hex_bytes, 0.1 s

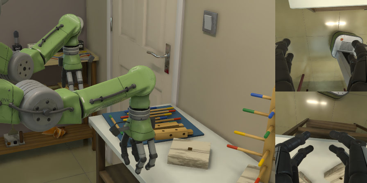R 15 586 973, 0 100 0, -55 0 83, 39, tips 18 -29 147, 18 26 147, -18 26 147, -18 -26 147. L -242 524 1405, 0 100 0, 38 0 -92, 126, tips 18 74 147, 18 -74 147, -18 -74 147, -18 74 147. Base. Camera 712, 1 35 94, 100 -3 0

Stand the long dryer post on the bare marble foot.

800800800800800800B718008367F08007CC7EE8007CC7EE80082A7EE800800800800800800000800800800800800800800800800800800800800800800
